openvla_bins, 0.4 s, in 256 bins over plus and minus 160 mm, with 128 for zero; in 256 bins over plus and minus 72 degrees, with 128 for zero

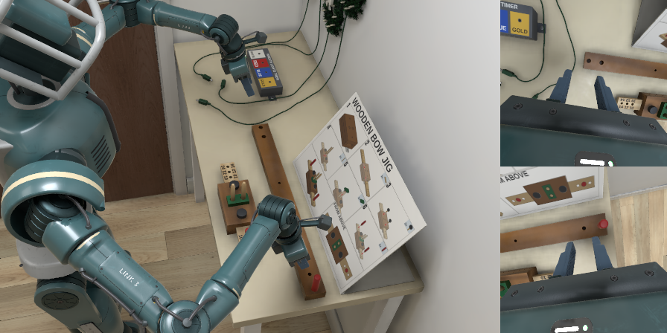R 118 209 1251, 31 56 77, 25 73 -64, 30. L -3 -231 1559, 31 60 74, 13 74 -66, 40. Base. Camera 1185, 3 -67 -75

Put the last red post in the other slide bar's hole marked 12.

154 158 130 128 130 130 69 128 128 128 128 128 128 93 128 128 128
